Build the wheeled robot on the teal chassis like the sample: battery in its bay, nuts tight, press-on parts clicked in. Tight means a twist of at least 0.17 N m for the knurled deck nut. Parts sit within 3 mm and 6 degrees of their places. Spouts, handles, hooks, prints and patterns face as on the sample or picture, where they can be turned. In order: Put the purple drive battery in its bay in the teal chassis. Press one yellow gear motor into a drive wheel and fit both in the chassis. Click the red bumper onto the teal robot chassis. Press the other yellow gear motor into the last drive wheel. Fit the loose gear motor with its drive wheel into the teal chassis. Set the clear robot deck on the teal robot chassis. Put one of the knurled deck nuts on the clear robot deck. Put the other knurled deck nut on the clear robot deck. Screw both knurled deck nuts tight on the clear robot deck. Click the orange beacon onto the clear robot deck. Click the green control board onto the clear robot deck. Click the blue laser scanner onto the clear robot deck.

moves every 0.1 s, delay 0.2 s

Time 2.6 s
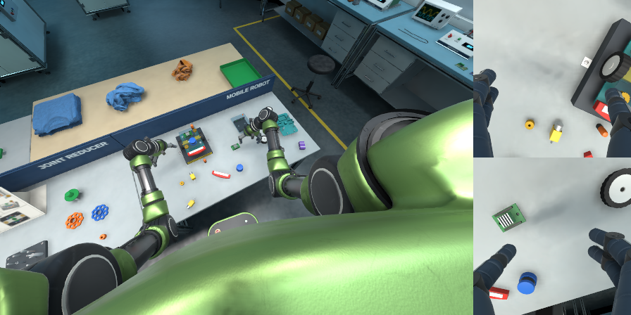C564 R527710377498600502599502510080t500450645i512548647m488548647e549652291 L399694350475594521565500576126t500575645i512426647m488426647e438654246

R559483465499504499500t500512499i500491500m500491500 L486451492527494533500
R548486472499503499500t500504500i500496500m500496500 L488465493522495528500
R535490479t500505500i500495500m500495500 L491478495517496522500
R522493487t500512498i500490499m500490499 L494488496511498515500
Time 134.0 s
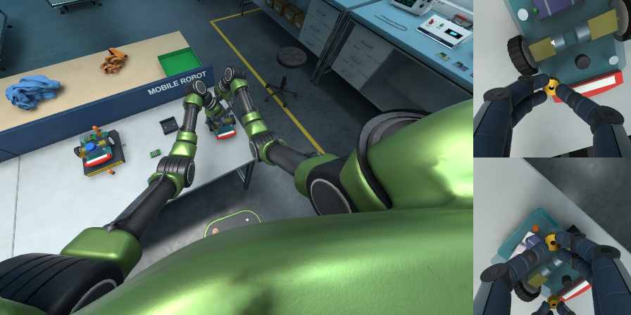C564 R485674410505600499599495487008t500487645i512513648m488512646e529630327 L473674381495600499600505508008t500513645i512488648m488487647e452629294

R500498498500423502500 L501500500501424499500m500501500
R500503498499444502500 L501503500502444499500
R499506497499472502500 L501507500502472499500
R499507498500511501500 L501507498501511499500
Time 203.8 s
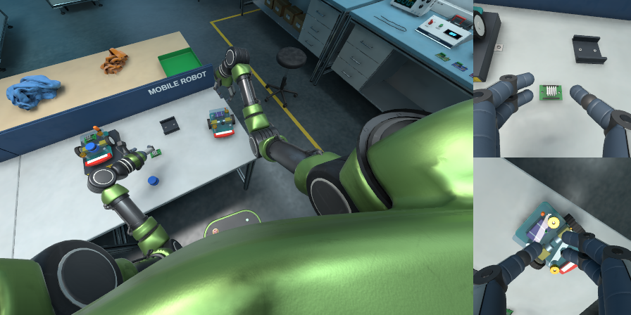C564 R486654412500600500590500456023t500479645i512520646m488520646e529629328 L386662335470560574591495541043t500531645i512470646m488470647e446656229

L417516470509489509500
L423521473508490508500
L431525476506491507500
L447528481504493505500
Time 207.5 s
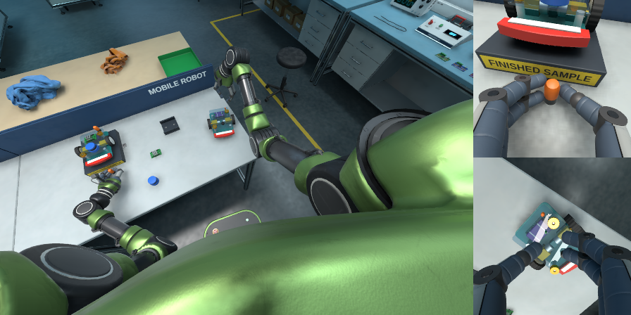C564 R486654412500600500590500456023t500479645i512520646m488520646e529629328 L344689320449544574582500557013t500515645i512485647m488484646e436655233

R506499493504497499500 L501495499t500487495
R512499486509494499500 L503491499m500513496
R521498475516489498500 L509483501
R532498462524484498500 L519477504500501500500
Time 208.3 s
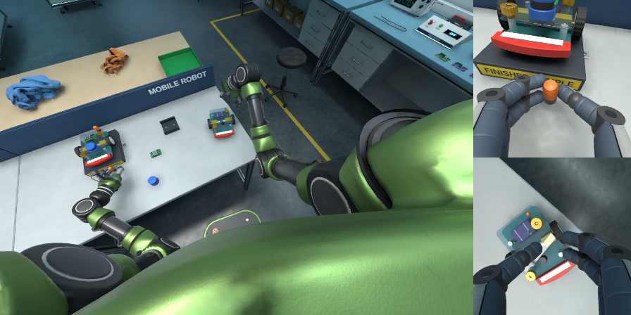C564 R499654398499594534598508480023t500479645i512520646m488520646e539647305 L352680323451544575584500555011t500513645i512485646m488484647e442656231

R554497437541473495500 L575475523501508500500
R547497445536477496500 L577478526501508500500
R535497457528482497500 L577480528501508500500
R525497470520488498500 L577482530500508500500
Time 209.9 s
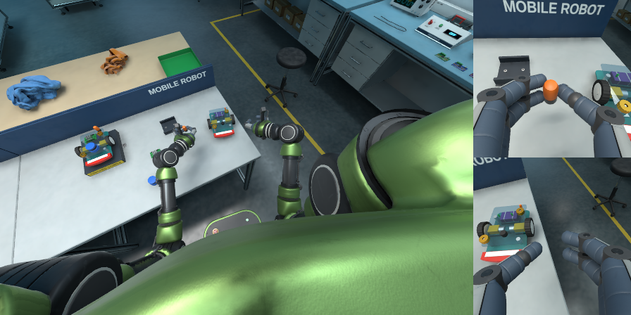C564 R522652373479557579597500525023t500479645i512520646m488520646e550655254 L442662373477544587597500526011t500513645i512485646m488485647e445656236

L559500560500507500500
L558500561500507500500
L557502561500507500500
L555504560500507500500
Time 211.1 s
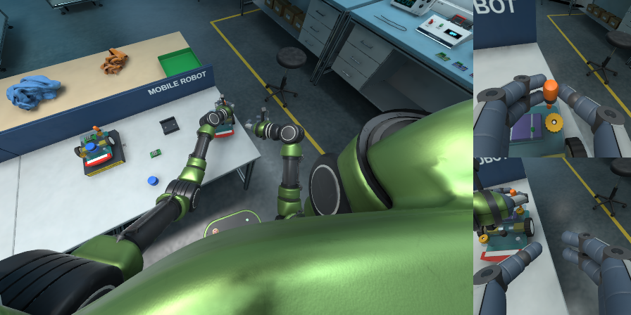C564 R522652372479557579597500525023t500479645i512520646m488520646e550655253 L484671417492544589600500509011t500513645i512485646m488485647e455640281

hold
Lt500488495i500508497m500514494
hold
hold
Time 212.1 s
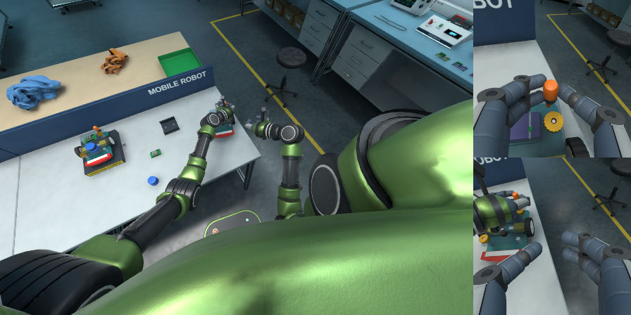C564 R522652372479557579597500525023t500479645i512520646m488520646e550655253 L484672417492544589600500509011t500513645i512485646m488485646e455640281

hold
hold
hold
hold
L500500499498500501500
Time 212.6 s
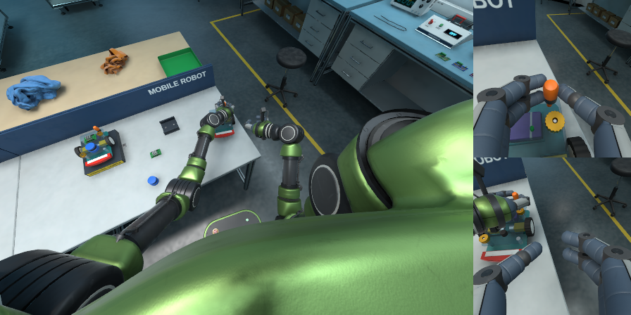C564 R522652372479557579597500525023t500479645i512520646m488520646e550655253 L484672417492544589600500509011t500513645i512485646m488485646e455640281

L500501499496500502500
L500502499494500503500
L500504499493500504500
L500505499
L500505499
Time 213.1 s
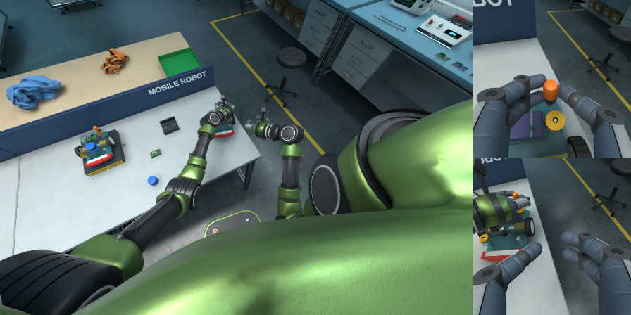C564 R522652372479557579597500525023t500479645i512520646m488520646e550655253 L484673417491548587600502509011t500513645i512485646m488485646e456639282

L500505499
L499505499
L499506499
L499505499
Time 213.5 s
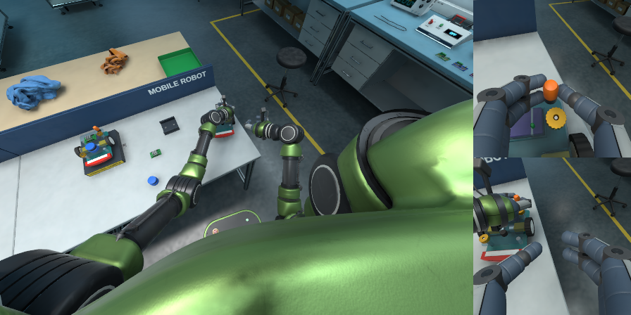C564 R522652372479557579597500525023t500479645i512520646m488520646e550655253 L484675418490551586600505509011t500514645i512485646m488485646e456638283

Li500507498m500515493
hold
hold
R499499499
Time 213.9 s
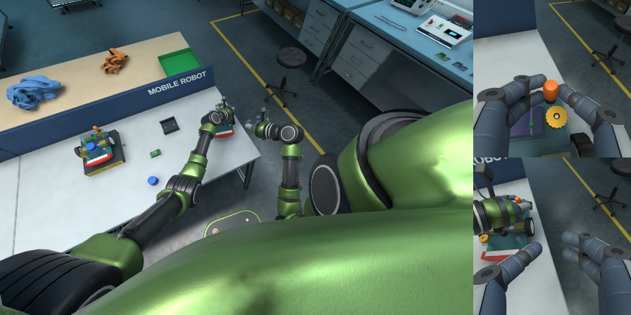C564 R522652372479557579597500525023t500479645i512520646m488520646e550655253 L484677418490551586600505509011t500514645i512485646m488485646e456638284

hold
Lt500479490i500514494m500521490
Lt500469481i500523489m500529484
Lt500468480i500524489m500531483
Lt500468480
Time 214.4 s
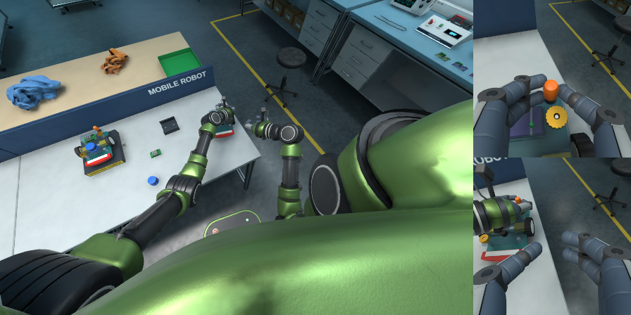C564 R522652372479557579597500525023t500479645i512520646m488520646e550655253 L484677418490551586600505509010t500513645i512486645m488486646e456638284

L500500498m500531483
L500502498
L500504498
L499505498
L499507498
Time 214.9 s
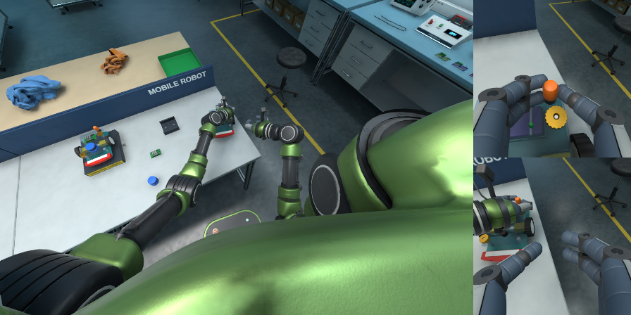C564 R522652372479557579597500525023t500479645i512520646m488520646e550655253 L484677418490550586600505509009t500512644i512486645m488486646e456638284

L499509498
L499511498
L499513498
L499515498
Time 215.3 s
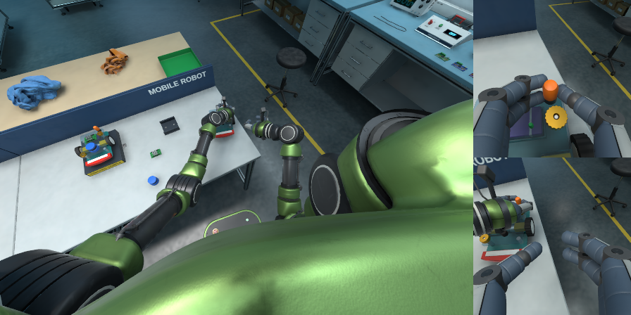C564 R522652372479557579597500525023t500479645i512520646m488520646e550655254 L484677419490550586599505509009t500512644i512486645m488485646e456637285

L499516498498500500500t500468479i500525488m500528487
L499516497
hold
hold
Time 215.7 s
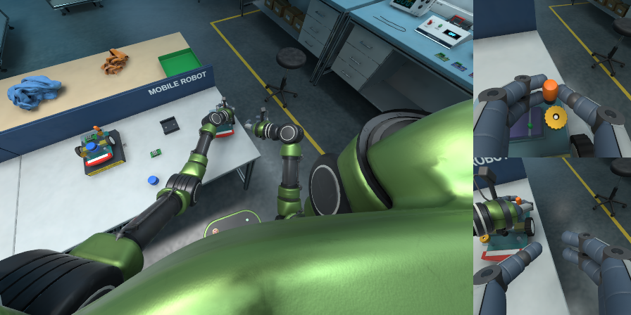C564 R522652373479557580597500525023t500479645i512520646m488520646e550655255 L484678419490549587599505509009t500512644i512486645m488485646e456637286

L499509498499500500500
L500503498
L500501498
hold
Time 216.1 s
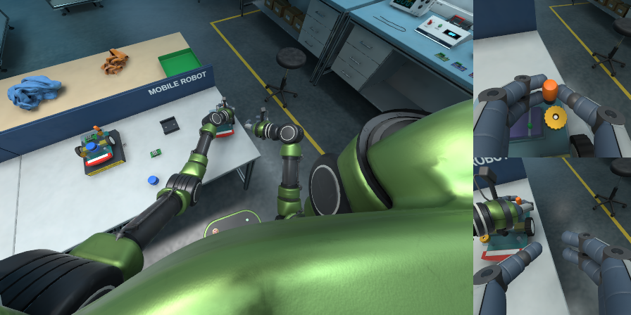C564 R522652373479557579597500525023t500479645i512520646m488520646e550655254 L484677419489549587599505509009t500512644i512486646m488485646e456637286

L500502498500500500500
hold
hold
hold
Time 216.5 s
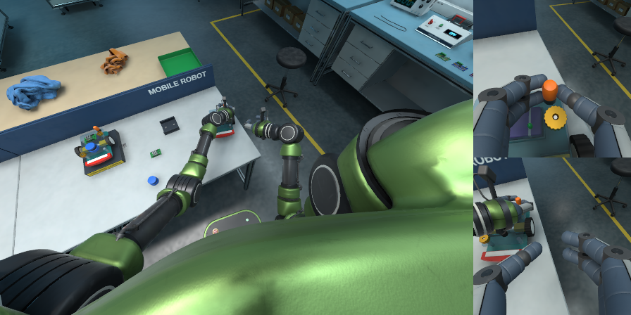C564 R522652372479557579597500525023t500479645i512520646m488520646e550655254 L484677418489549586599505509009t500512644i512486646m488485646e456637284

R497500498503497496500t500495500i500504500m500505500 L499501498t500475486i500520491m500522490
R494501497506494493500t500489500i500511500m500511500 Lt500491496i500507497m500508497
R488502496512488486500 L499500498t500501500i500499500m500499500
R483503495517483481500 L500499498t500502500i500498500m500498500
R478505493523477474500 L500495499t500503500i500497500m500497500
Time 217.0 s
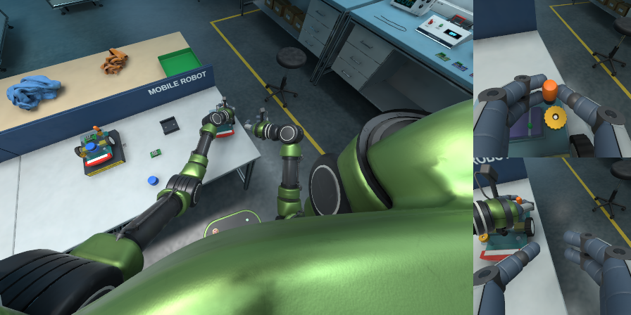C564 R521652372479555581596495529037t500472646i512526646m488526646e550655252 L484677418489549586599505509011t500513644i512485646m488484646e456638284

R474506491528473470500t500499500 L499491499t500503500i500497500m500496500
R472506490530469467500 L497481497t500506500i500495500m500496500
R471506490531467466500 L493473493t500506501i500497500
R471506489531465466500 L486462488500500499500m500499500
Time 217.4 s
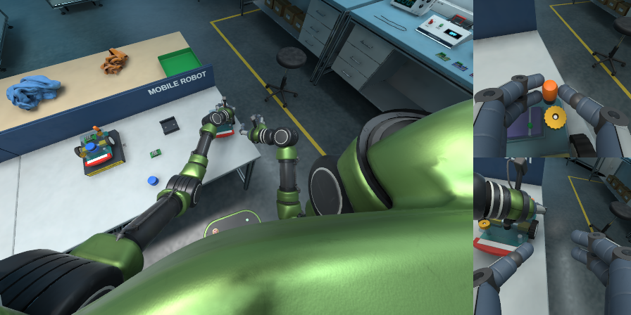C564 R514653370471540587580461545045t500468645i512531646m488531646e552654249 L484676418489550586599505509019t500517644i512481646m488480646e456638283

R471506489531465466500 L478454482499500499500
R472506489531464467500 L468448475498500499500
R473505489531463467500 L460444469498500499500t500501500
R474505488530462468500 L455443465498500499500
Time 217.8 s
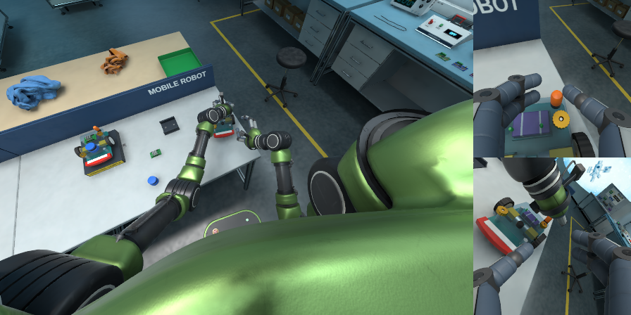C564 R504655367451525583540421547045t500468645i512531646m488531646e553654248 L480664414490550586600505509026t500522645i512479646m488478646e453642279

R474505488529462468500 L452442462498500498500
R475505487529461468500 L452441462498500498500
R475504487529460469500 L452441461497500499500
R477503487528460469500 L452441461497500499500
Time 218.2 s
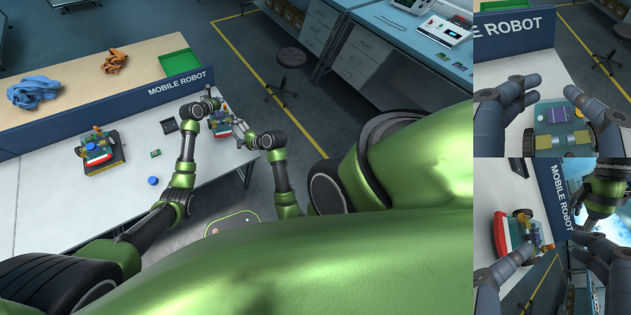C564 R496657364427521565493403523045t500468645i512531646m488531646e553655252 L466647404491552585600503508027t500522645i512479646m488478646e448645273

R477503486527460469500 L452441461497500499500
R478503485527459469500 L452441462
R478503485526459469500 L452442463498500499500
R478503484526458469500 L456447466498500499500
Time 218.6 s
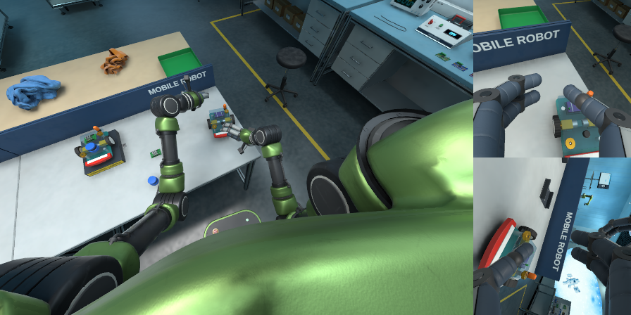C564 R488658359413533537459411482045t500468645i512531646m488531646e552656259 L451628391492555583600502508027t500522645i512479646m488478646e442645272

R479502484525458470500 L462454470498500499500
R479502483524457470500 L471464477498500499500
R480502482524457470500 L480474483
R480502482523456470500 L488484489
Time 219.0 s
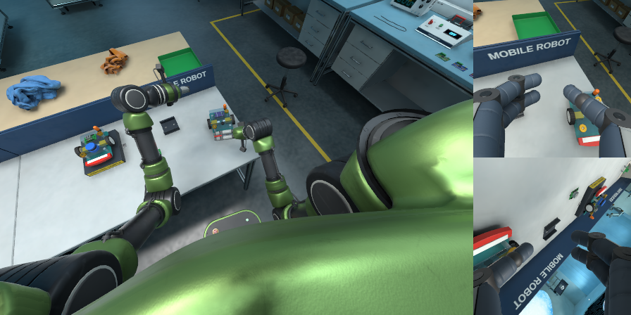C564 R481660354417555510452438438045t500468645i512531646m488531646e550656267 L438612381493557582600501508027t500522645i512479646m488478646e436643276

R480501481523456470500
R480501480522456469500
R480502479521456469500
R480502479520456469500
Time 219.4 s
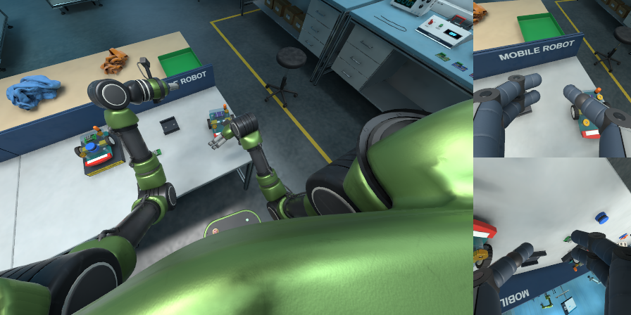C564 R475661348440579492475471408045t500468645i512531646m488531646e544655274 L434607378493558581600500508027t500522645i512479646m488478646e434641278

R480502479519456470500
R482502481517460472500
R485502482515465475500
R488501486511473480500
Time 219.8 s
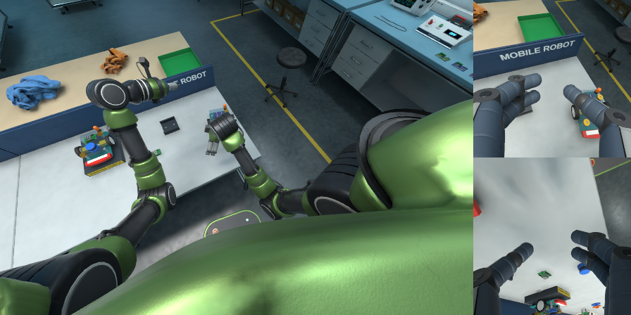C564 R470662341475596491517495402045t500468645i512531646m488531646e537654278 L434607378493558581600500508027t500522645i512479646m488478646e434641278

R492501490508481486500
R495500494504489492500
R498500497502494496500
R500500498
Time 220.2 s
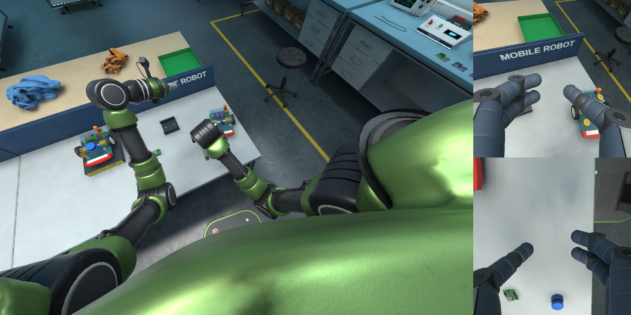C564 R466663337498600499544500410045t500468645i512531646m488531646e533654278 L434607378493558581600500508027t500522645i512479646m488478646e434641278

hold
hold
hold
hold
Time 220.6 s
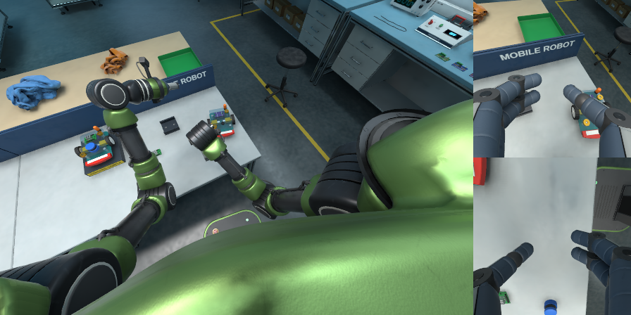C564 R466663337500600500547500412045t500468645i512531646m488531646e533654278 L434607378493558581600500508027t500522645i512479646m488478646e434641278

hold
L502499500
R502499499
hold
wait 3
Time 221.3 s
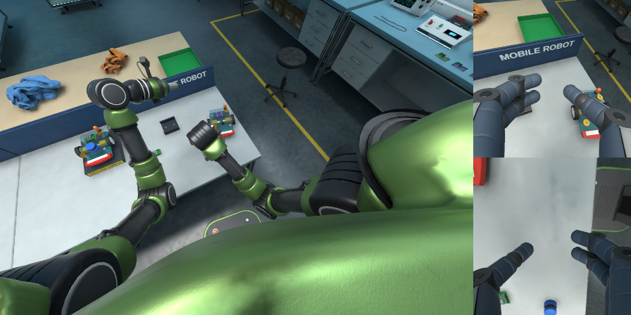C564 R466663337500600500547500412045t500468645i512531646m488531646e533654278 L434607378493558581600500508027t500522645i512479646m488478646e434641278

R500500500 B501502500
B505509500
B511520500
L497501499 B517531500
B521540500
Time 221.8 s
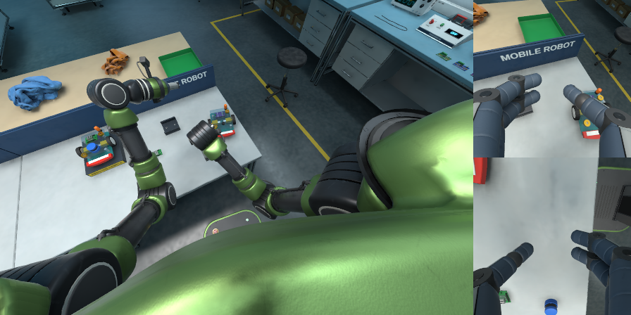C564 R465663337500600500547500412045t500468645i512531646m488531646e531654279 L433606378493557582600501508027t500522645i512479646m488478646e431641278

B525547500
B529552500
B531556500
B531558500
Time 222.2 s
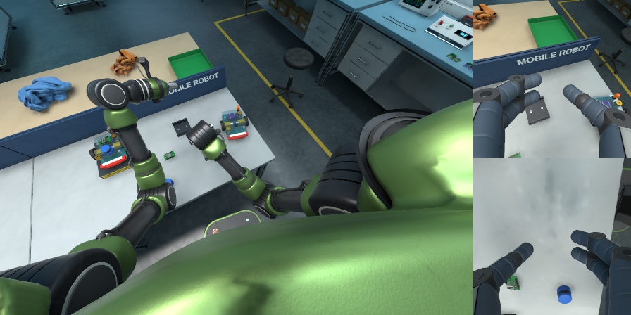C564 R466663337500600500547500412045t500468645i512531646m488531646e533654279 L434607378493558581600500508027t500522645i512479646m488478646e434641278

B531557500
B530555500
R501499498 B528551500
B525546500
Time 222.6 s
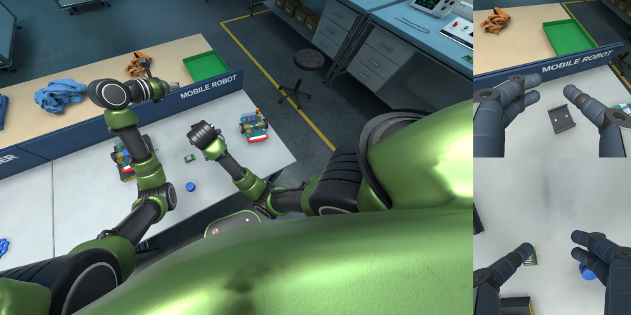C564 R466663337501600500547500412045t500468645i512531646m488531646e534654278 L434607378493558581600500508027t500522645i512479646m488478646e435641278

B521538500
B516529500
B510519500
B504509500
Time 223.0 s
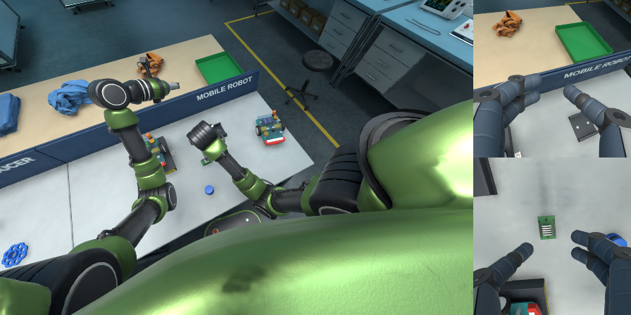C564 R467663337501600500547499412045t500468645i512531646m488531646e535654278 L435607378493558581600500508027t500522645i512479646m488478646e436641277

hold
hold
hold
hold
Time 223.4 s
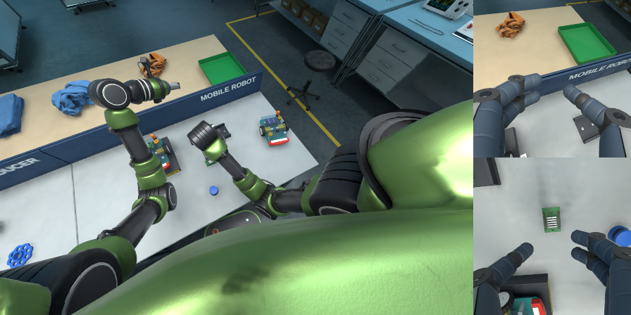C564 R467663337500600500547500412045t500468645i512531646m488531646e533654278 L435607378493557582600500508027t500522645i512479646m488478646e434642278

hold
hold
hold
hold
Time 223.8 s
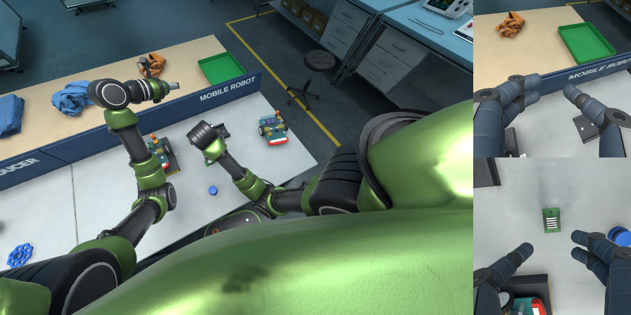C564 R466663337500600500547500412045t500468645i512531646m488531646e534654278 L434607378493558581600500508027t500522645i512479646m488478646e434641278

hold
hold
hold
R500506499
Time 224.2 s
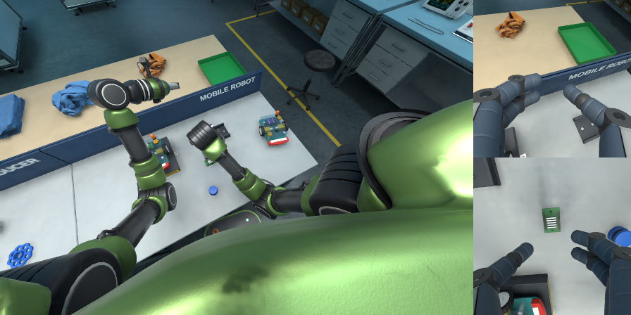C564 R466663337500600500547500412045t500468645i512531646m488531646e533654278 L434607378493558581600500508027t500522645i512479646m488478646e434641278

R501513499
R501523499
R502531500500501500500
R501535500
R501536500
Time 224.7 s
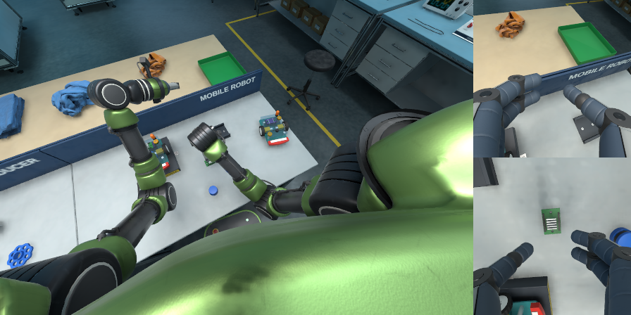C564 R466668337500600500547500412045t500468645i512531646m488531646e536654277 L434607378493558581600500508027t500522645i512479646m488478646e434641278

R501529500
R501521499
R501512499
hold
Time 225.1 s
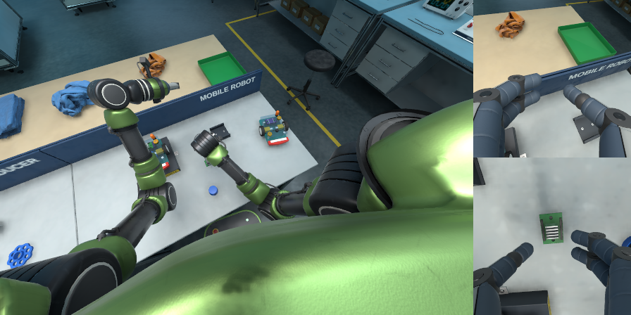C564 R466679337501600500547499412045t500468645i512531646m488531646e539655274 L434607378493558581600500508027t500522645i512479646m488478646e434641278

hold
hold
hold
R501504499501500501500t500505500i500496500m500495500
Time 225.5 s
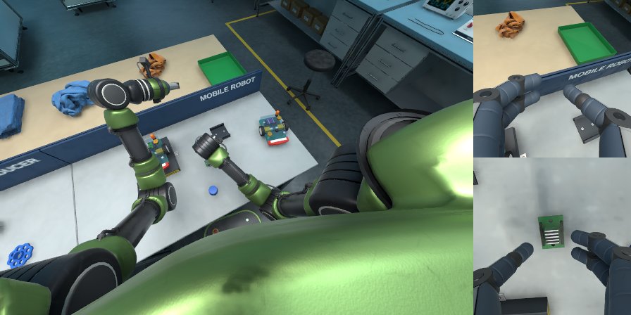C564 R466681337500600500547500412045t500468645i512531646m488531646e540655274 L434607378493558581600500508027t500522645i512479646m488478646e434641278

R502509499
R503514498t500505500i500496500
R502516499t500505500i500496500m500495500
R502515499t500505500i500496500
R500513499t500505500i500496500m500496500
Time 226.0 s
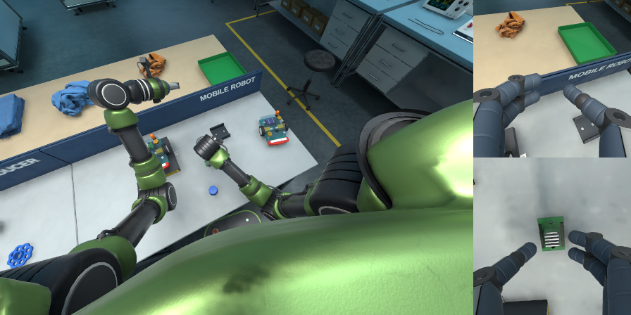C564 R467684337500600500547500412036t500473645i512527646m488526646e542655272 L434607378493558581600500508027t500522645i512479646m488478646e434641278

R500509499t500505500i500496500m500496500
R500506499t500505500i500496500m500496500
Rt500505500i500496500m500496500
R501501499t500505500i500496500m500496500
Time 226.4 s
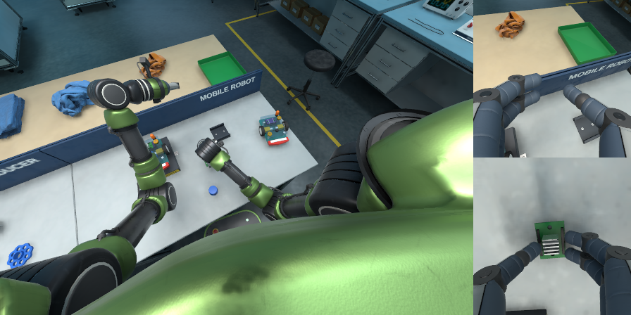C564 R467688337500600500547501412025t500480645i512522646m488521646e542655272 L434607378493558581600500508027t500522645i512479646m488478646e434641278

Rt500505500i500496500m500496500
Rt500501500i500496500m500499500
Rt500503499i500499500m500498500
Rt500509496i500495498m500494498
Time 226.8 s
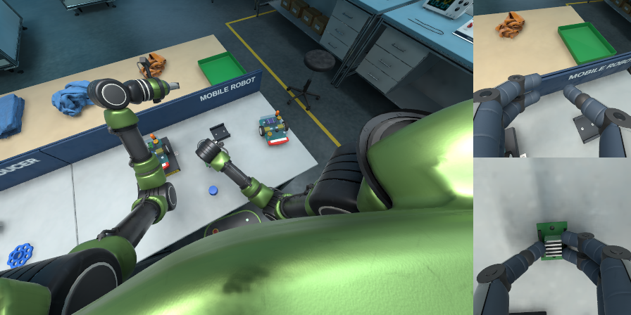C564 R467688337500600501547501412017t500484646i512519646m488518647e543656272 L434607378493558581600500508027t500522645i512479646m488478646e434642278

Rt500515493i500491496m500489496
Rt500516493i500488496m500487495
L501500498t500505500i500495500m500495500
R501496499 L503503493501499499500t500513500i500486500m500487500
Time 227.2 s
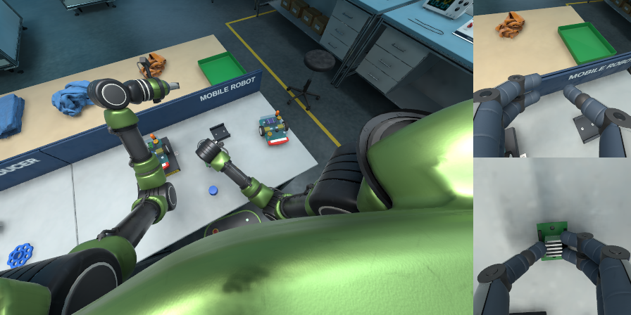C564 R467688337500600500547501412015t500485645i512518646m488518646e543656272 L434607378493558581600500508027t500522645i512479646m488478646e434641278

R501491500500502501500 L507509486501498499500t500520500i500480500m500480500
R503484501499506504500 L512518475502496498500
R506479503497512508500 L518527464502494496500t500509500
R512477506495520513500 L523536452503493495500i500496500
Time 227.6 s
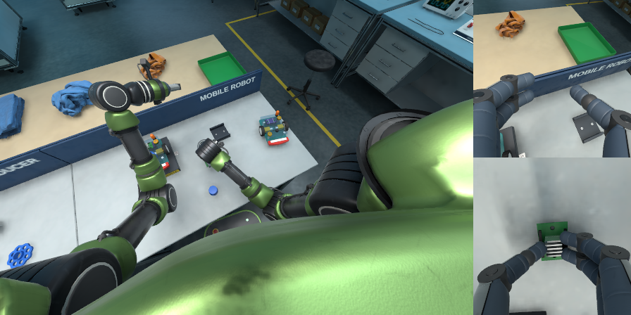C564 R467687337499600500546501411015t500485645i512518646m488517646e543655272 L435609375493557582600499510056t500537645i512464646m488464647e436644273

R517477509492529519500 L528543443502492494500m500499500
R521479512490537524500 L530547437501492494500
R524482514489543527500 L531549435499492495500
R526484515488546528500 L531551436497494496500
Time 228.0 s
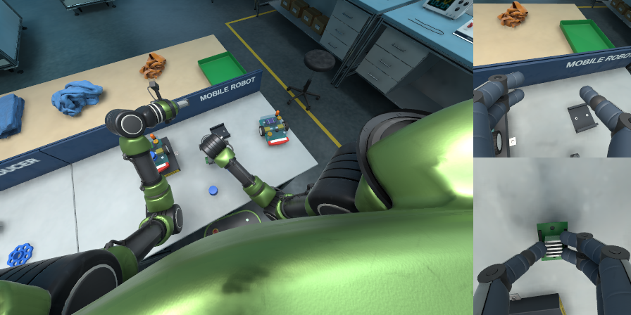C564 R470680339483599496524500403015t500485645i512518646m488517646e545656270 L442620361489555583598494517067t500543645i512458646m488458646e443654249

R527486516487547529500 L530553437496495497500
R527488516487547530500 L529554439494497497500
R527489516487548530500 L528555439493499498500
R526489515487548530500 L528555439492501500500
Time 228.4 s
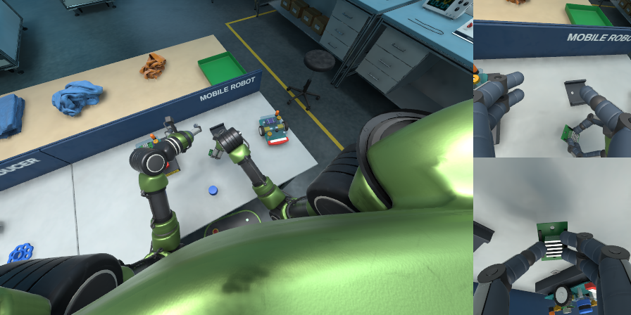C564 R477675344452588499476486404015t500485645i512518646m488517646e551656265 L452637341486558580596490524067t500543645i512458646m488458646e446655218

R526489515487548529500 L528554438492503502500
R527490515487548530500 L529551436493506503500
R527490515487548530500 L529547434494508504500
R527491516487548530500 L528544437495510505500
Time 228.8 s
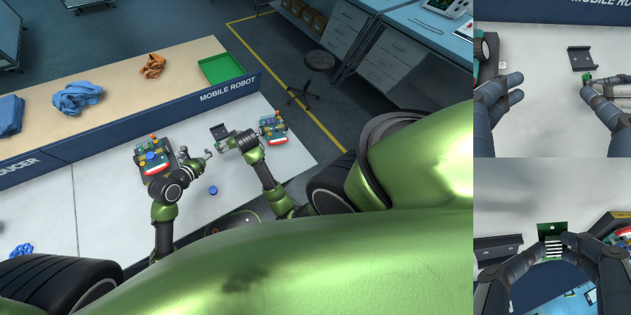C564 R485671350430569519440459431015t500485645i512518646m488517646e555655257 L461655322487565575597492524067t500543645i512458646m488458646e440649193

R527491516487548530500 L525542444497511505500
R527491516488548531500 L520539456498510504500
R527492517488548531500 L514535468499508503500
R528492518488547532500 L509527481
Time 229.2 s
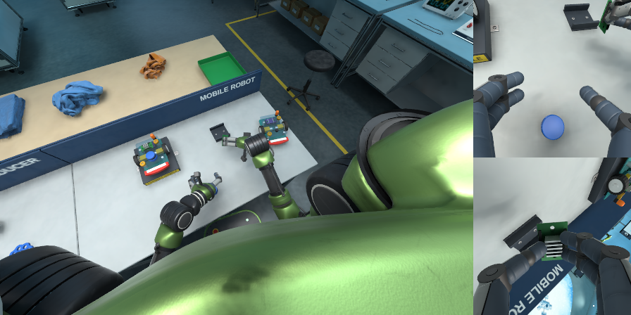C564 R493668356428550549433430474015t500485645i512518646m488517646e558654251 L470669303491568573599498514067t500543645i512458646m488458646e425639180

R528492519488547532500 L505520490500503501500
R528493519489547532500
R527493519489548532500 L501506499
R527494519489548532500
